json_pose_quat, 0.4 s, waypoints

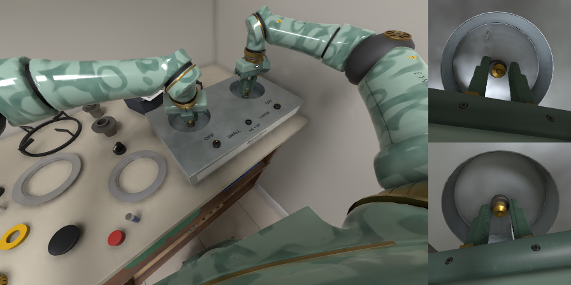R 608 -349 65, -1 0 -100, -8 100 1, 28. L 541 -89 68, 39 -10 -92, -25 -97 0, 28. Base. Camera 178 -28 405, 55 -23 -80, -38 -93 0
{"right": {"position": [0.608, -0.349, 0.065], "rotation": [0.005, 0.040, -0.999, -0.003], "gripper": 0.028}, "left": {"position": [0.541, -0.089, 0.068], "rotation": [0.025, 0.971, -0.122, 0.203], "gripper": 0.028}, "base": [0.000, 0.000, 0.000]}

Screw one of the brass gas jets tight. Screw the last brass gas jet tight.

{"right": {"rotation": [-0.001, 0.258, -0.966, -0.006]}, "left": {"position": [0.541, -0.088, 0.068], "rotation": [0.003, 0.982, -0.017, 0.188]}}
